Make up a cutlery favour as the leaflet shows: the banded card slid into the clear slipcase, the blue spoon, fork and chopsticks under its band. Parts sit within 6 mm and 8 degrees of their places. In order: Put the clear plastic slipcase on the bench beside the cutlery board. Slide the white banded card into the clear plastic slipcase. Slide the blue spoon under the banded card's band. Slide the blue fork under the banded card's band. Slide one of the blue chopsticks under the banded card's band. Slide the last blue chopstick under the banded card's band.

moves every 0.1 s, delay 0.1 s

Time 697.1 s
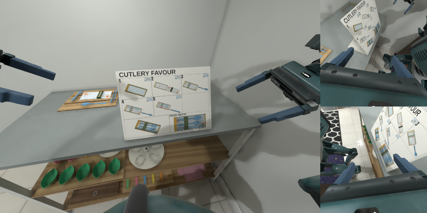C537 R564543312424564513498478597110e633533240 L435527305574560530537501407110e369551246 E491537

hold
R500497500 L500497500
R500490500e500491500 L500490500e500491501
R500482500e500484501 L500482500e500483501
R500477500e500481502 L500476500e501479502
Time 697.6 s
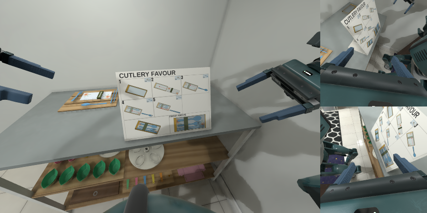C537 R564542312424564513498478597110e633534240 L435526305574560530537501407110e369551246 E491537

R500477500e500479501 L500477500e501478502
R500478500e500477500 L500478500e500478499
R500483500e500476497 L500484500e499479495
R500491500e500484497 L500491500e498487494
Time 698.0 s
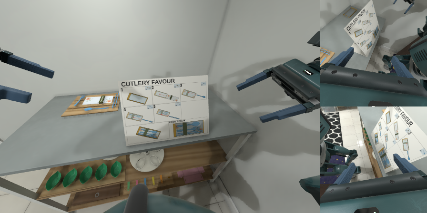C537 R564542312424564513498478597110e633535241 L434526305574560530537501407110e370551247 E491537

Le499496497
hold
hold
hold
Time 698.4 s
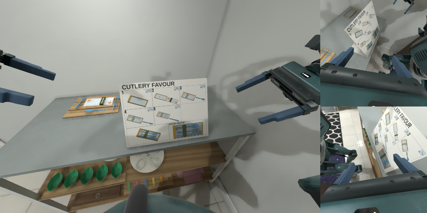C537 R564544312424564513498478597110e633533240 L434527305574560530537501407110e369550245 E491537

hold
B505500508
B514499525
B524499542
B530499551
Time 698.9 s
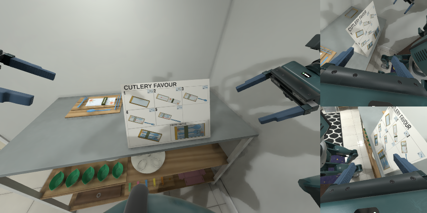C537 R564543312424564514499477597110e633533240 L434527305574560530537502407110e369551246 E491537

B529500548
B522500536
B510500519
B502496513
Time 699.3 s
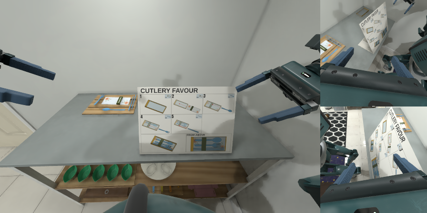C537 R564544312424564513498478598110e633533240 L435527305574560530537501407110e369550245 E491537

B500490524
B502484542
B504480555
B505478560
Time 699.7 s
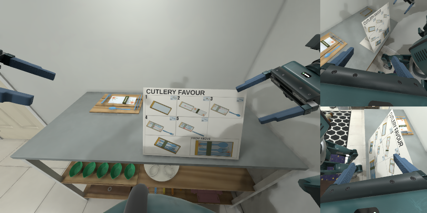C537 R564543312424564513499478597110e633533240 L434527305574560530537501407110e369550246 E491537

B505479557
B504483546
B502490528
hold
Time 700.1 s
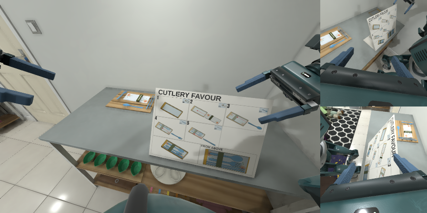C537 R564544312424564513498478597110e633533240 L434527305574560530537501407110e369550245 E491537

hold
hold
hold
hold
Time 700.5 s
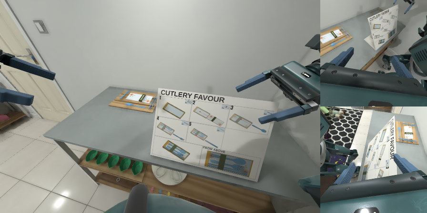C537 R564543312424564513498478597110e633533240 L434527305574560530537501407110e369550246 E491537

R504495504500503500460
R510490509500506500460
R518486516499511501460
R524484521499515501460
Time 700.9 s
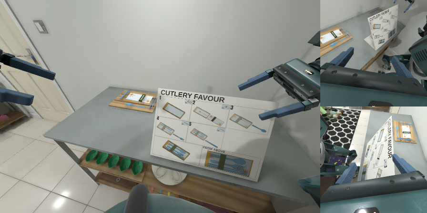C537 R566541314425564517503478597100e633533240 L434527305574560530537501407110e369550246 E491537

R528485525498518501460
R530488527498519501500
R530493528498520501500
R531496528498520501500
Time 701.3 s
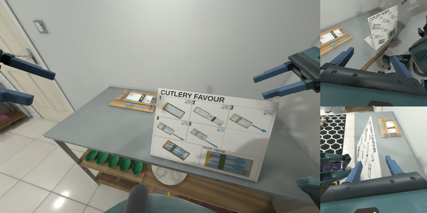C537 R577535324430563533527481594064e633532240 L435527305574560530537501407110e369550246 E491537

R532499527498520501500
R532502527498519502500
R533505527498519502500
R533509528498520501500
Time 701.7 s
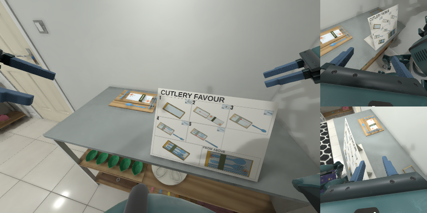C537 R591535335440563550553485583051e633531241 L435527305574560530537501407110e369550246 E491537

R532512527499520501500
R532514526499520501500
R534518526498520502500
R534521527498520502500
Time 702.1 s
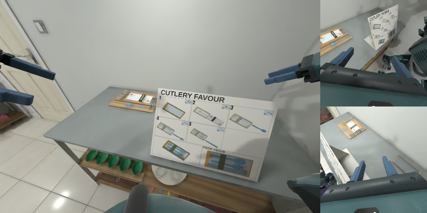C537 R605539347456563563575488565051e633530242 L434527305574560530537501407110e369550246 E491537

R534525527499520502500
R532528526500519502500
R533531525499519502500
R533533525499520502500
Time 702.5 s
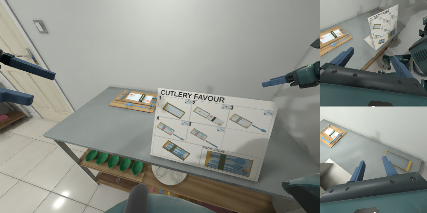C537 R619549358473564572591492541051e633531246 L434527305574560530537501407110e369550246 E491537

R532536525499519501500
R531539524500518501500
R529543522500518502500
R527546520500517502500
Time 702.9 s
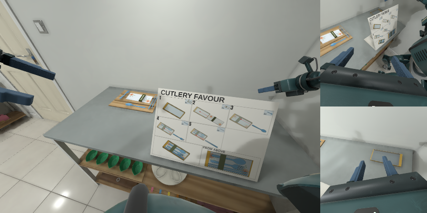C537 R633564369492564576599495514051e633535253 L434527305574560530537501407110e369550246 E491537

R526548520500516502500
R526548520500516501500
R525546518500516501500
R523542517500514501500
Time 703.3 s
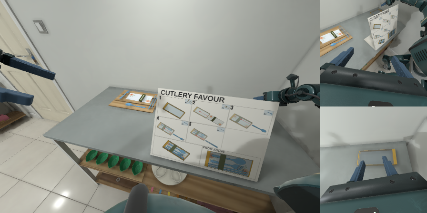C537 R645584378509564576599498490051e631543262 L434527305574560530537501407110e369550246 E491537

R518533513500511501500
R512522509500508501500
R506510504
hold
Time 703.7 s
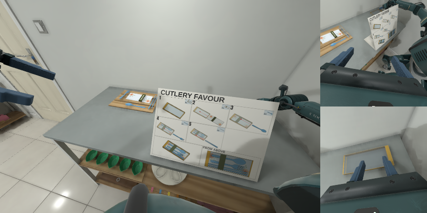C537 R653598383520565574597500474051e627552270 L434527305574560530537501407110e369550246 E491537

hold
hold
hold
R500501501
R500502502
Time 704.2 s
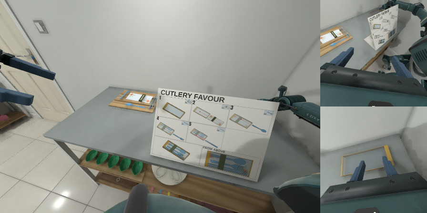C537 R654599383521564574596500473051e627553271 L434527305574560530537501407110e369550246 E491537

R499503504e498499504
R500504504
R500504504
R500505504
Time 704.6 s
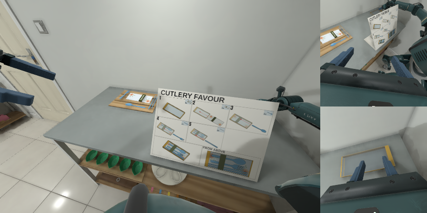C537 R654601385521565574596500473051e626553272 L435527305574560530537501407110e369550246 E491537

R500504504
R500504504
R500504504
R500504504
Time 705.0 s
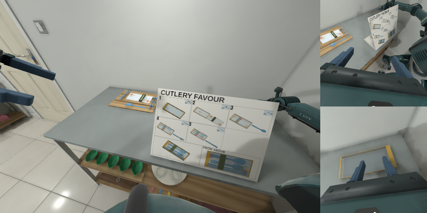C537 R654603387521565574596500473051e625555274 L435527305574560530537501407110e369550246 E491537

R499504504
R500504504
R500504504
R499504504
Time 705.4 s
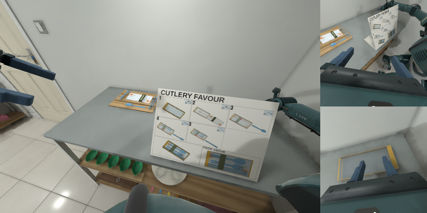C537 R654604388521565574596500473051e624556276 L434527305574560530537501407110e369550246 E491537

R500504504
R501504504
R500504504
R499504503
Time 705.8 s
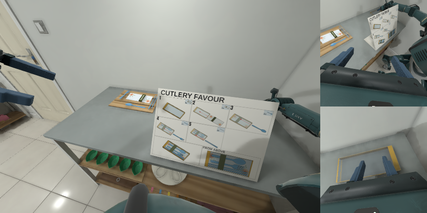C537 R654606390521565574596500473051e622558278 L434527305574560530537501407110e369550246 E491537

R500503502
R500503501
R500503501
R500503500
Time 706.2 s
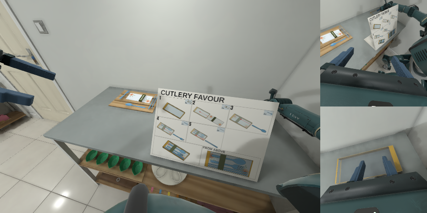C537 R653607391521564574596500473051e621559280 L434527305574560530537501407110e369550246 E491537

R500503500
R500503500
R500503500
R500503499
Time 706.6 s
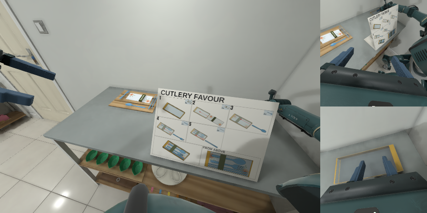C537 R653609391520565574596500473051e621559280 L434527305574560530537501407110e369550246 E491537

R500503499
R500502500
R500503500
R500504500
R500501500500500500500
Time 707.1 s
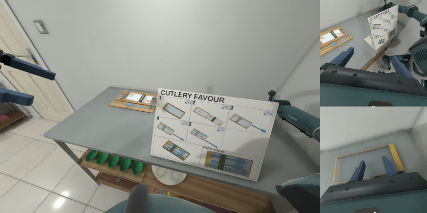C537 R653609391521564574596500473051e621560280 L435527305574560530537501407110e369550246 E491537

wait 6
R500501500
R500502500
R500503498
R500503495499501500500
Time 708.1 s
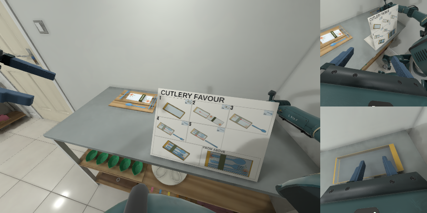C537 R653609391521564574596500473051e621560280 L435527305574560530537501407110e369550246 E491537

R499504490
R498504485498500500500
R498504479497500501500
R497505476496500501500
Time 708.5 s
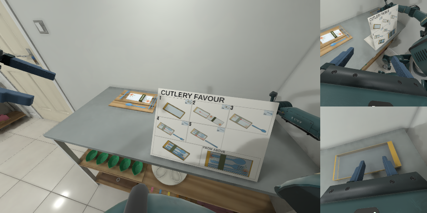C537 R653609387521564574596500472051e624558276 L435527305574560530537501407110e369550246 E491537

R496505474496500501500
R496505473496499501500
R497500474
R497501474497500501500
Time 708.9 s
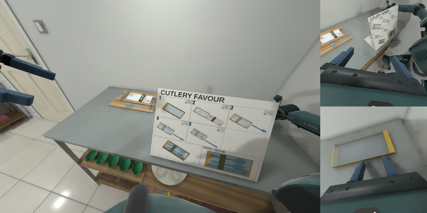C537 R652611376520568570596500472051e628552267 L434527305574560530537501407110e369550245 E491537

R497503474497500501500
R496504474497500501500
R496504474497500501500
R496504474497500501500
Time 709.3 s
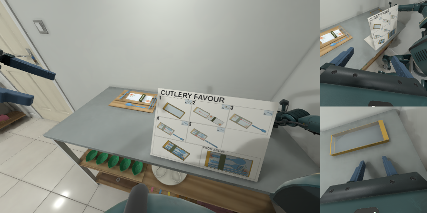C537 R650612365520571568596500472051e631544260 L434527305574560530537501407110e369550246 E491537

R497504474497500501500
R497504474497500501500
R496504474497500501500
R496504474497500501500
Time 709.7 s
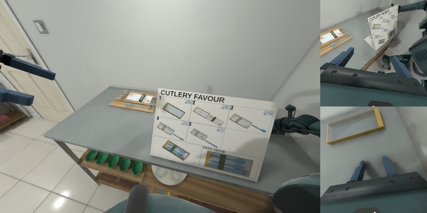C537 R649613354519574565596499472051e632536254 L435527305574560530537501407110e369550246 E491537

R497505476
R497506477497500501500
R497506481
R498507486
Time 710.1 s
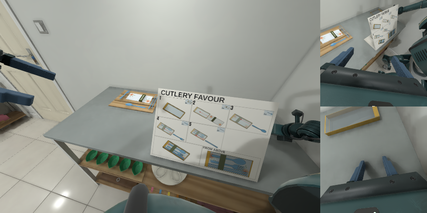C537 R648613345519575563596500472051e632529250 L435527305574560530537501407110e369550246 E491537

R498507490497500501500
hold
hold
R500500500500500500500
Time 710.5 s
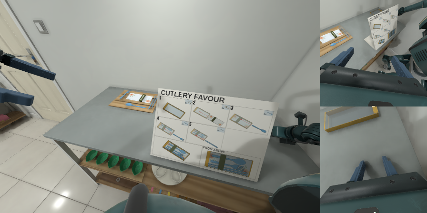C537 R647613342518575563596500473051e632527248 L435527305574560530537501407110e369550245 E491537

R500500498499500500500
R499498496498501501500
R499491501498501501500
R501485510
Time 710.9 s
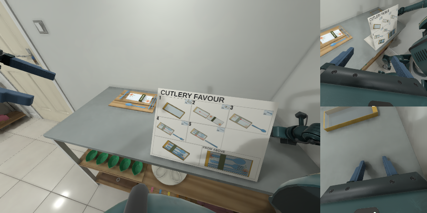C537 R647613341518576562596500472051e632526248 L434527305574560530537501407110e369550246 E491537

R503485521499500500500
R504487531
R504490538499500500500
R505491542499501500500
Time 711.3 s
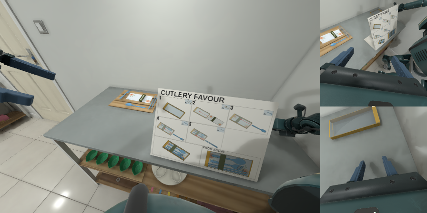C537 R648607349518577561596500472051e632529251 L435527305574560530537501407110e369550246 E491537

R505492544499501500500
R505492544499501500500
R505492542
R504493537500501500500
